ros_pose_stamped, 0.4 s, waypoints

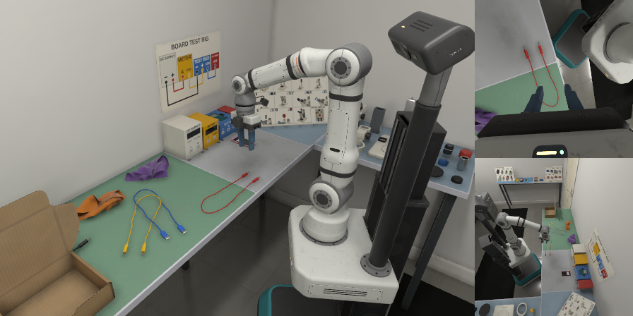R 342 -187 202, -8 11 -99, -71 69 13, 42. Base. Camera 299 905 800, 6 -86 -51, -100 -8 2
pose: {position: {x: 0.3422, y: -0.1872, z: 0.2019}, orientation: {x: 0.385, y: -0.920, z: -0.066, w: 0.015}}
gripper: {position: 0.0420}
base: {forward: 0.0000, left: 0.0000, turn_left: 0.000}

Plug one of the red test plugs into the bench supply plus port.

pose: {position: {x: 0.3617, y: -0.2585, z: 0.1443}, orientation: {x: 0.460, y: -0.861, z: 0.100, w: 0.192}}
gripper: {position: 0.0305}
